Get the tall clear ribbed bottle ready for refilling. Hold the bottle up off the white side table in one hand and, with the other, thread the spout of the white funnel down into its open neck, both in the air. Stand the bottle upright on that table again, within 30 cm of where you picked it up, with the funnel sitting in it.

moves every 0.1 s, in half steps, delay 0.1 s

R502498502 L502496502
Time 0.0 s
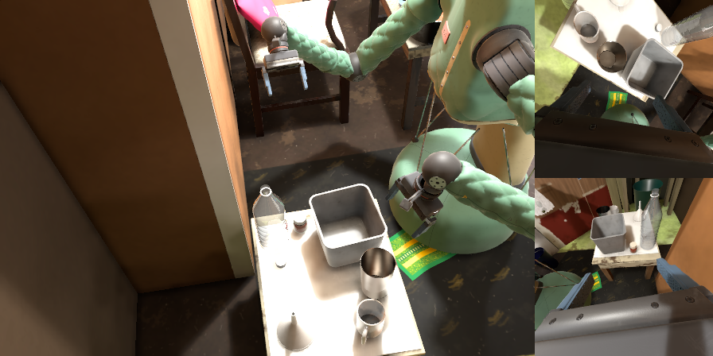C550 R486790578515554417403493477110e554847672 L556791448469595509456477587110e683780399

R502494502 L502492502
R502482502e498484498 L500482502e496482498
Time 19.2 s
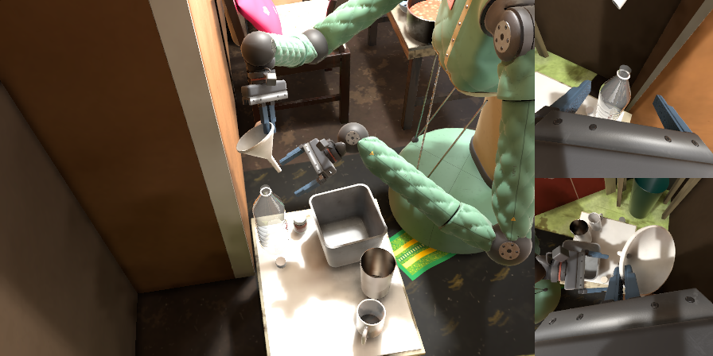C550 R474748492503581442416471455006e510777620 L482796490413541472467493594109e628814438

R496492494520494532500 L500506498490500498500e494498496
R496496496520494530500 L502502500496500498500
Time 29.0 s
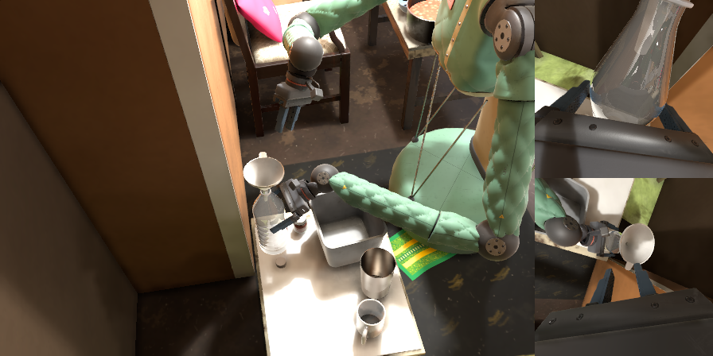C550 R482759504466587463438450440036e504769635 L462831483413541472470500595110e623818444

L510492504
L528488510
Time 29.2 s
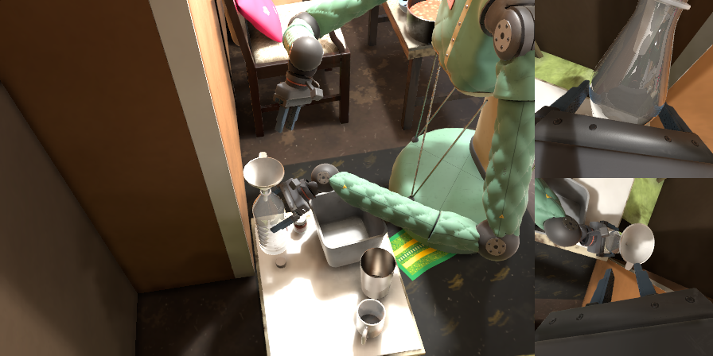C550 R482759504466587463438450440036e504769635 L463830484413541472470500595110e623818444

L550480516
L566470521
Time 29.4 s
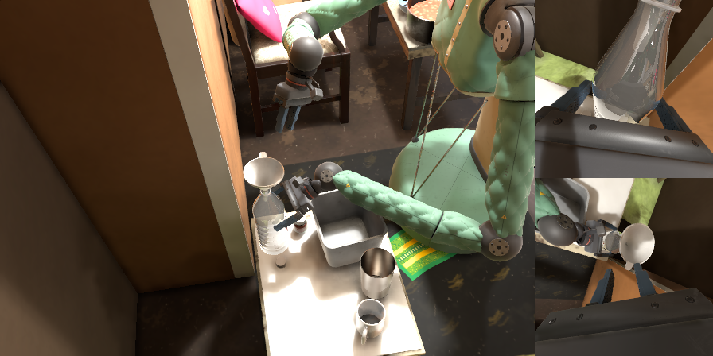C550 R482759504466587463438450440036e504769635 L466829485413541472470500595110e625818443

L576468525e550500496
L578466525
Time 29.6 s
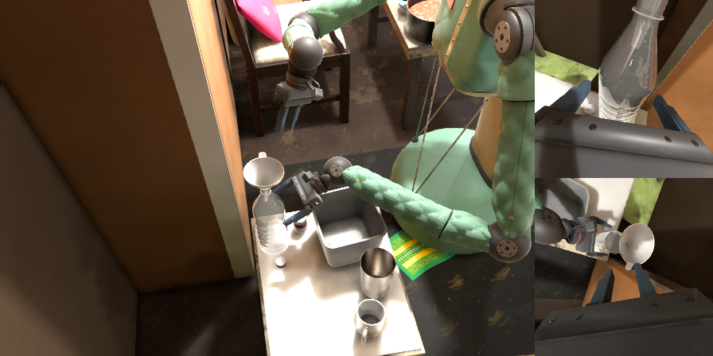C550 R482759504466587463438450440036e504769635 L474826487413541472470500595110e630817442

L580466527
R502498502 L574468525
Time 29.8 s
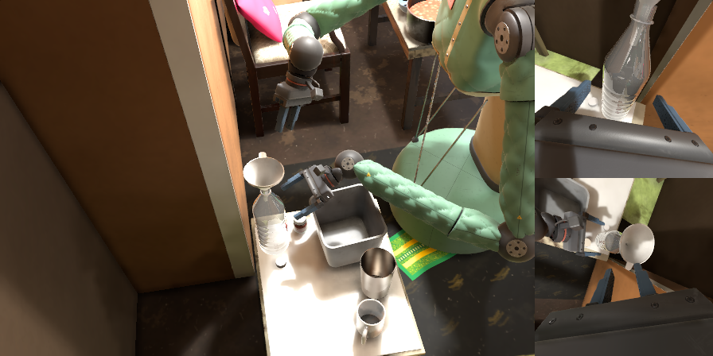C550 R482759504466587463438450440036e504769635 L485822491413541472470500595110e638816441

L564474521
L546480514
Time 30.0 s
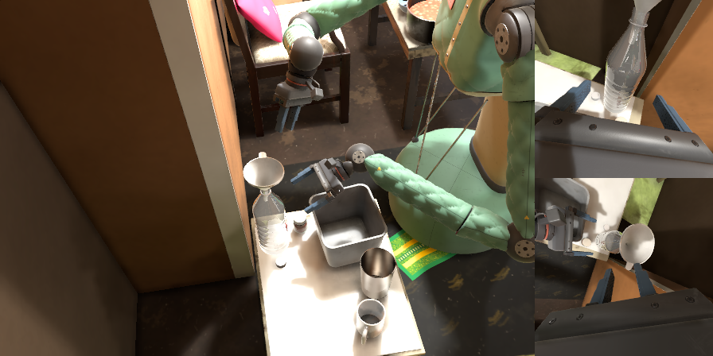C550 R483759504466587463438450440036e504769635 L492819493413541472470500595110e643815440

L526488508
L510494506
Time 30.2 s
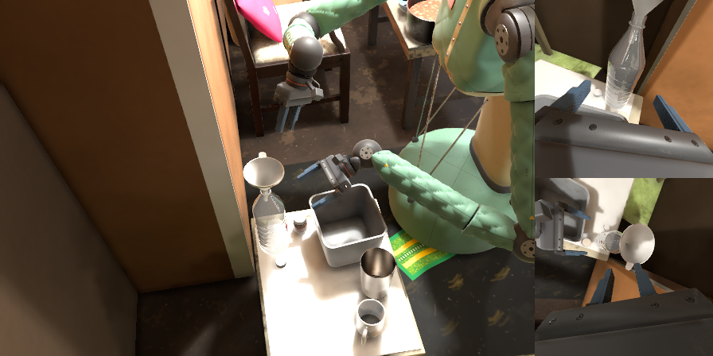C550 R483759504466587463438450440036e504769635 L495818494413541472470500595110e645815439

hold
hold
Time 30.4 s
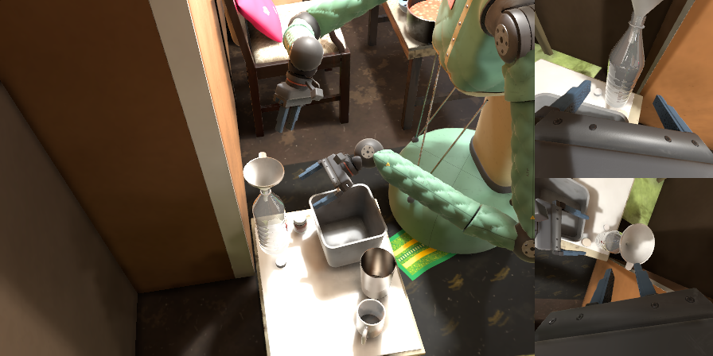C550 R483759504466587463438450440036e504769635 L495818494413541472470500595110e645815439

hold
L502496500
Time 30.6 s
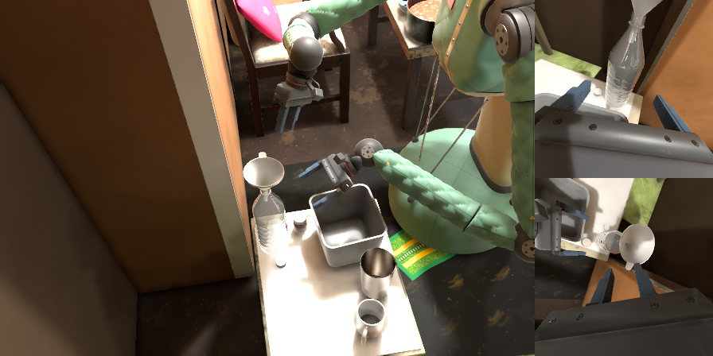C550 R483759504466587463438450440036e504769635 L495818494413541472470500595110e645815439

hold
hold
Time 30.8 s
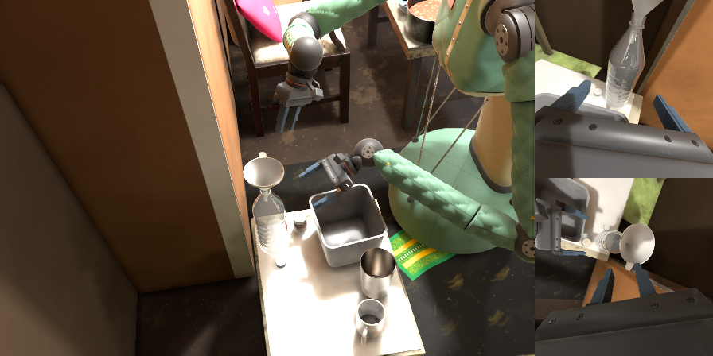C550 R483759504466587463438450440036e504769635 L495818494413541472470500595110e645815439

hold
hold
